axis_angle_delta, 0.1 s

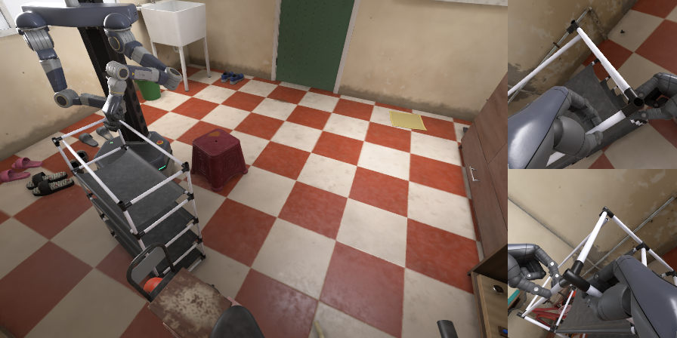R 388 195 693, 66 75 -2, 75 -66 -1, 0, tips 15 46 122, 24 49 125, 5 44 121, -10 43 56, -22 41 51. L 431 240 749, -21 14 -97, -73 64 25, 6, tips 15 -36 124, 23 -57 124, 7 -56 125, -10 -43 56, -22 -42 51. Base. Camera 1497 850 1392, -74 2 -67, 2 100 1

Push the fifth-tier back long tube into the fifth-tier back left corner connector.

right position: 0.0 -0.1 0.0; rotation: -0.34 -0.89 -0.31 0.2; thumb: 0.5 2.5 -1.3; index: -0.7 -2.2 -1.3; middle: 0.0 -0.7 -0.5; ring: 0.0 0.0 0.0; little: 0.0 0.0 0.0
left position: 0.0 0.0 -0.1; rotation: -0.29 0.95 -0.14 0.1; gripper: 0.0; thumb: 0.0 -2.0 -0.8; index: -0.1 0.9 -0.3; middle: -0.1 1.0 -0.4; ring: 0.0 0.0 0.0; little: 0.1 0.1 0.1
base: 0.0 0.0 0.0
